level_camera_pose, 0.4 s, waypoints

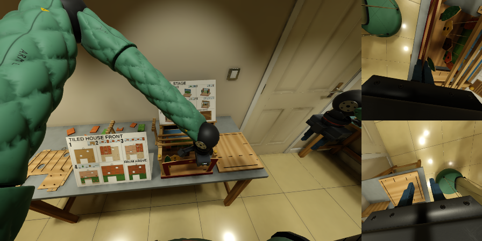R 577 430 345, 0 100 0, 9 0 -100, 40. L 79 507 306, -2 99 16, -9 -16 98, 3. Base. Camera 722, 0 65 76, 100 0 0
R644608336500600500509500400040 L520627327498599516491484598003 B500500500

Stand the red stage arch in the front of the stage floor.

L518632333498598517491483598000
